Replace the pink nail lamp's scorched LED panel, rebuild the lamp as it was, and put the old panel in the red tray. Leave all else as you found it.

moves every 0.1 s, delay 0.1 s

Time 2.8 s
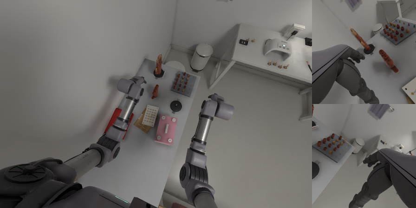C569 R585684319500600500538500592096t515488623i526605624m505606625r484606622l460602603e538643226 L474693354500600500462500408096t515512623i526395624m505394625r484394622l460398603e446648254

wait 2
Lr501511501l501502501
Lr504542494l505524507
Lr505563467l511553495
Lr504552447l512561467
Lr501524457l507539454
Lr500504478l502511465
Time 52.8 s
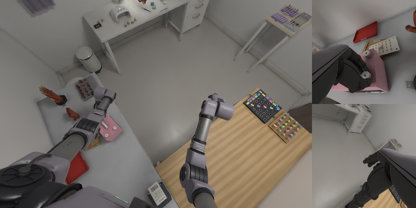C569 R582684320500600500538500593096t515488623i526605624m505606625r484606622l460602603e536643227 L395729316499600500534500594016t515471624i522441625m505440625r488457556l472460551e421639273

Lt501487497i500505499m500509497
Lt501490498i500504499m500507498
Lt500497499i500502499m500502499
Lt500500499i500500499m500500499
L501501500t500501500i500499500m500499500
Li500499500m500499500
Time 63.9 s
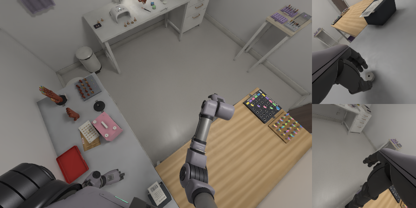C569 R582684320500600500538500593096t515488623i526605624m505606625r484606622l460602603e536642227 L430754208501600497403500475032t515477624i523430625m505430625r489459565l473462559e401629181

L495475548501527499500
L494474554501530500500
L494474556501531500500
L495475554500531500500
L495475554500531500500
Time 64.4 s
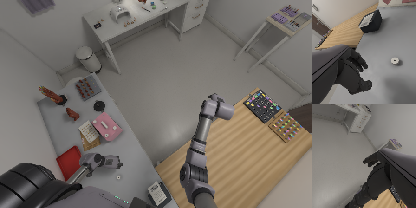C569 R582684320500600500538500593096t515488623i526605624m505606625r484606622l460602603e536643227 L427740233501600499403501523032t515477624i523430625m505430625r489460566l473462559e393631192

L495475554500531500500
L494474556500532500500
L494476555500531500500
L494480556500531500500
L494486556500532500500
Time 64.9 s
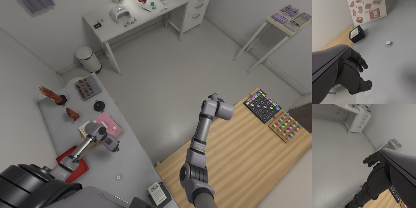C569 R582684320500600500538500593096t515488623i526605624m505606625r484606622l460602603e536643227 L424726263500600499432501573032t515477624i523430625m505430625r489460566l473462559e392639216

L495492555500531500500
L496497546500527501500
L498499534500521501500
L500500521500513500500
L500501509500506500500
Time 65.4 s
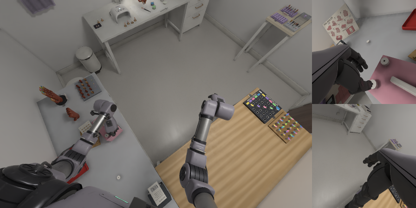C569 R582684320500600500538500593096t515488623i526605624m505606625r484606622l460602603e536643227 L421721289500600500477500597032t515477624i523430625m505430625r489460566l473462559e409647240

hold
hold
hold
hold
L500508500
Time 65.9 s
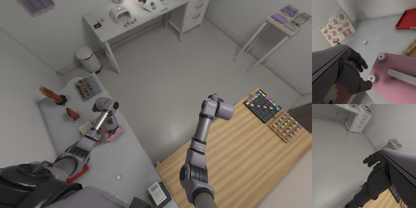C569 R582684320500600500538500593096t515488623i526605624m505606625r484606622l460602603e536642227 L421721291500600500482500598032t515477624i523430625m505430625r489460566l473462559e411648242

L500516500
L501520500
L500517500
L500510500
hold
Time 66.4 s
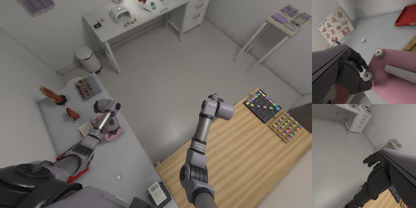C569 R582684320500600500538500593096t515488623i526605624m505606625r484606622l460602603e536642227 L421729291500600499482501598032t515477624i523430625m505430625r489460566l473462559e415648245

L500500500
hold
hold
hold
Lt500497500i500504500m500504500
Lt500496500i499505500m500505500
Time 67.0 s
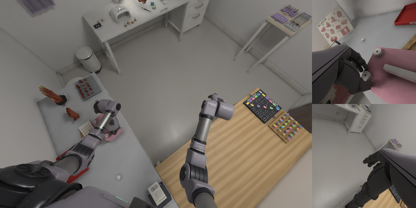C569 R582684320500600500538500593096t515488623i526605624m505606625r484606622l460602603e536642227 L421729291500600500482500598032t515477624i523430625m505430625r489460566l473462559e415648245

Lt500496500i499505500m500505500
Lt500496500i499506500m500505500
Lt500496500i499506500m500505500
Lt500501500i499506500m500505500
Li499506500m500506500
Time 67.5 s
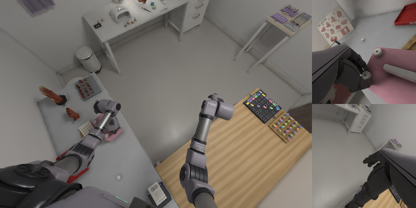C569 R582684320500600500538500593096t515488623i526605624m505606625r484606622l460602603e536642227 L421729291500600500482500598019t515472624i522439626m505438626r489460566l473462559e415648245

Lt501497499i500502499m500501499
Lt501489498i500503498m500502498r500500498l500500499
Lt501484496i500505497m500504497r500500497l500500497
L500500500500493500500t501484496i499507498m500506498
L501500499500479500500m500507497r500500497
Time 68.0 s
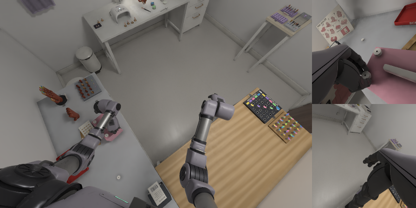C569 R582684320500600500538500593096t515488623i526605624m505606625r484606622l460602603e536643227 L421730291500600500481500598016t515471624i522440625m505439625r489460564l473462557e415648245

L501500499500465500500r500500497l500500498
L501500500500454500500l500500498
L501500500500447500500r500500497l500500498
L501500500500444499500l500499498
L501500500501444499500t502486496r500499497l500499498
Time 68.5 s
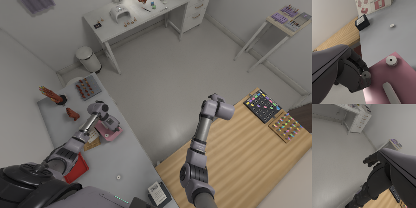C569 R582684320500600500538500593096t515488623i526605624m505606625r484606622l460602603e536642227 L421730291499600499419499558016t514471624i522440626m505440625r489460560l473462554e400644240

L500500500501445499500
L500500501501446499500r500499498l500499498
L500500501501444500500
L500500501501446500500
L499500500501450500500i499508497r500499499l500499499
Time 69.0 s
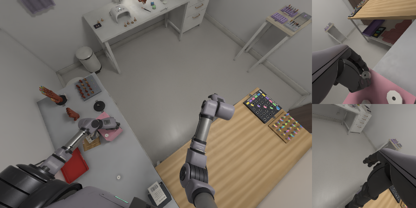C569 R582684320500600500538500593096t515488623i526605624m505606625r484606622l460602603e536642227 L422729292500600499408499461016t514470624i522440626m505439625r488459557l472461552e385635222

L499500500501454500500
L499500500501458501500
L499500500501461501500
L499500500501461502500
L499500500501461502500
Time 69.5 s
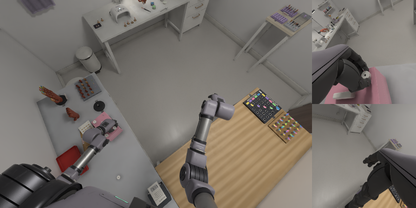C569 R582684320500600500538500593096t515488623i526605624m505606625r484606622l460602603e536643227 L421729292501600499464499407016t514470624i522440625m505439625r488458556l472460551e396638204

L499500500501462502500
L499500500501460501500
L499500500500453501500
L499500500500447501500
L499500500500445501500
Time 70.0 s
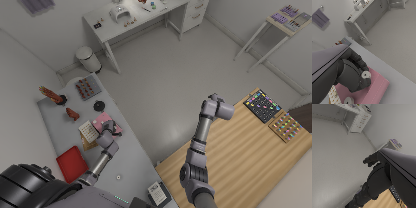C569 R582684320500600500538500593096t515488623i526605624m505606625r484606622l460602603e536642227 L421729292501600499542499409016t515470624i522440625m505439625r488458556l472460551e412643199

L498500499500446501500
L499500499500445501500
L499500499500444501500
L499500499499444500500
L499500499499445500500
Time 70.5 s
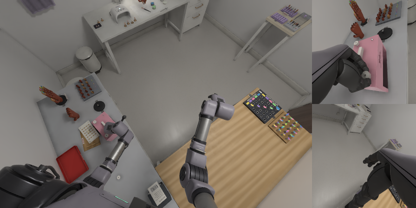C569 R582684320500600500538500593096t515488623i526605624m505606625r484606622l460602603e536643227 L421729292500600501599500488016t515470624i522440625m505439625r488458556l472460551e430650212

L499500499499446500500
L500500499499449500500
L500500499499457500500
L500500499499469499500
L500500499499484499500
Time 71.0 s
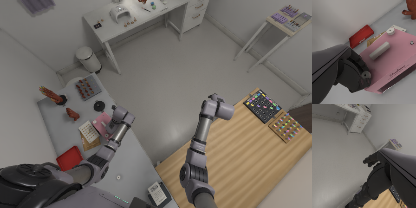C569 R582684320500600500538500593096t515488623i526605624m505606625r484606622l460602603e536643227 L421729292499600501571500570016t515470624i522440625m505439625r488458556l472460551e432652233

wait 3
Lt501491498i500505499m500504499r500499500
Lt500499500i500501500m500501500r500499500
Lt500501500i500499500m500499500r500501500
L500500499500500500500r500501500
Lt500500499i500499500m500499500
L500500500500502500500t500500499i500499500m500499500
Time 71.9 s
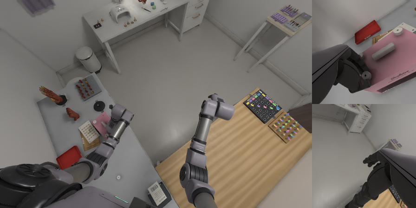C569 R582684320500600500538500593096t515488623i526605624m505606625r484606622l460602603e536642227 L421729292500600500565500576019t515473624i522439626m505438625r488458556l472460551e430652236

L500500500500514500500t500503500i500496500m500496500
L500500500500528500500t500506500i501491500m500492500r500501504l500501503
L500501500500542500500r500501505l501502505
L500501500500551500500t500503500r500500507l501502506
L500500500501554500500t500499500r500501506l500501505
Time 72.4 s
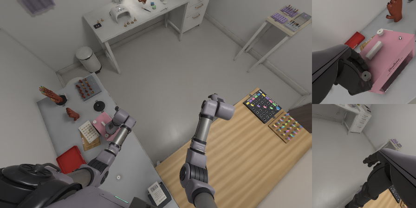C569 R582684320500600500538500593096t515488623i526605624m505606625r484606622l460602603e536642227 L421729292500600499592500538033t515478624i522431626m505431625r489459560l473462554e433652229

L500499501501555500500r500501505l500500504
L501499500501557500500
L501500500501556500500l500500501
L500500500501556500500
L500499501501555500500
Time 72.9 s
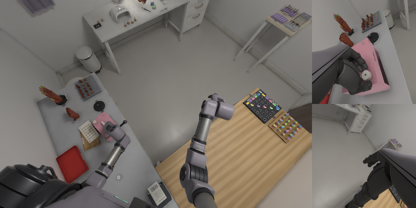C569 R582684320500600500538500593096t515488623i526605624m505606625r484606622l460602603e536642227 L421730292500600499581500442032t515477624i523430626m505430625r489460566l473462559e426649207

L501499500501556499500
L501499500501553499500
L500499500501547499500
L500499500501541499500
L500499500501538499500
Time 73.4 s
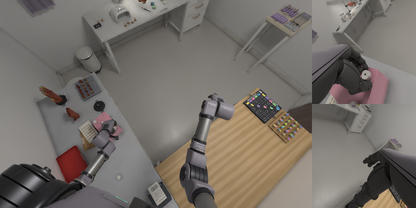C569 R582684320500600500538500593096t515488623i526605624m505606625r484606622l460602603e536642227 L421730292499600499499499400032t515477624i523430626m505430625r489460566l473462559e408642199

L500499500500536499500
L500500501500538500500
L500500500500539500500
L500499500499541499500
L500499500499544499500
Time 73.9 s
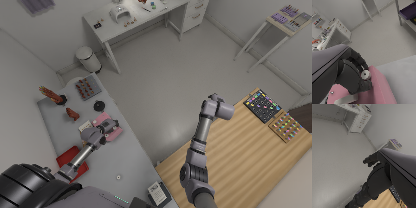C569 R582684320500600500538500593096t515488623i526605624m505606625r484606622l460602603e536643227 L421730291499600500435500424032t515477624i523430626m505430625r489460566l473462559e392637207

L501498501499549499500
L501499500499553499500
L500499500499555499500
L499499500499555500500
L500499500499556500500
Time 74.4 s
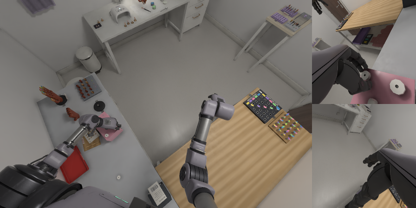C569 R582684320500600500538500593096t515488623i526605624m505606625r484606622l460602603e536642227 L421730291500600501400500508032t515477624i523430626m505430625r489460566l473462559e386636227

L499500500499555500500
L499500500499555501500
L499500500499555502500
L500500500499549502500
L500499500498541502500
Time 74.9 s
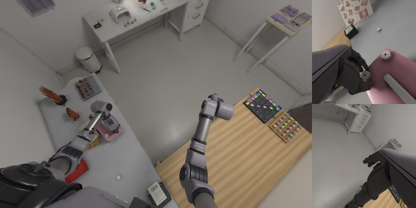C569 R582684320500600500538500593096t515488623i526605624m505606625r484606622l460602603e536642227 L421730291501600501453499588032t515477624i523430626m505430625r489460566l473462559e405645242

L499499500499525502500
L499499500499511501500
hold
hold
L501500500500500501500i500502500m500501500
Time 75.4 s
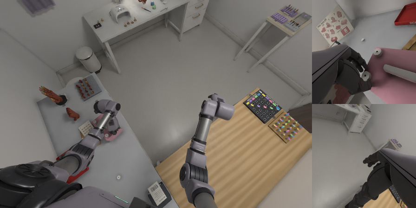C569 R582684320500600500538500593096t515488623i526605624m505606625r484606622l460602603e536642227 L421729291501600500482500598032t515477624i523430626m505430625r489460566l473462559e415648245

Lt500497501i499505500m500504500
L500500500t500496501i499506500m500505500
Lt500496500i499506500m500505500
Lt500494500i499507500m500505500
Lt500494500i499507500m500505500
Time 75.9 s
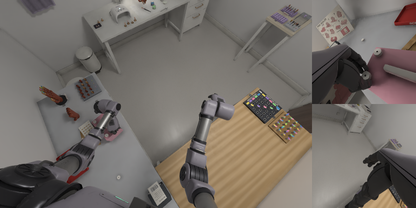C569 R582684320500600500538500593096t515488623i526605624m505606625r484606622l460602603e536642227 L421729291500600500482500598023t515473625i522436626m505435625r489460566l473462559e415648245

Lt500499500i499507500m500505500
Li500502499m500505500
Lt501493498i500505498m500502499
Lt501486496i500506497m500502498r500500498l500500499
Lt502482495i499508497m500504497r500500497l500500497
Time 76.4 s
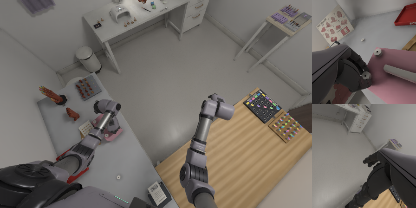C569 R582684320500600500538500593096t515488623i526605624m505606625r484606622l460602603e536642227 L421729291500600500482500598017t515472625i522440626m505440626r489460566l473462559e415648245

L500500500500490500500t502484496
L501500500500476500500m500505498r500500497
L501500500500462500500i499509498m500505498r500500497l500500498
L501500500500452500500l500500498
L501500500501447499500t502484496i499510497m500506498r500500497l500500498
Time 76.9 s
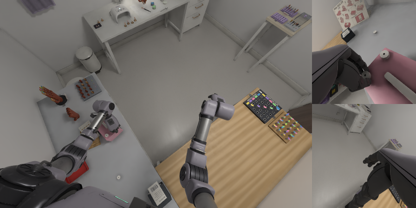C569 R582684320500600500538500593096t515488623i526605624m505606625r484606622l460602603e536642227 L421729291499600500444500583016t515470624i522440626m505439625r489460561l473462555e408646244

L501500500501445499500l500499498
L501500501500445499500r500499497l500499498
L500500501500445499500l500499498
L500500501501445500500
L500500501501444500500r500499499l500499498
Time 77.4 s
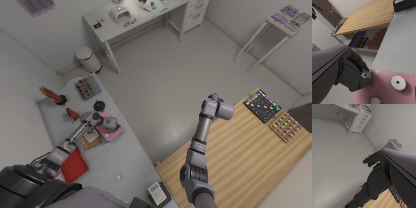C569 R582684320500600500538500593096t515488623i526605624m505606625r484606622l460602603e536642227 L421729291499600499400499496016t514470625i522440626m505439625r488459557l473461552e387637230

L499500501502449500500
L499501501502452500500
L499500501501455500500t502484495r500499499
L499500501501458501500
L499500501501461501500
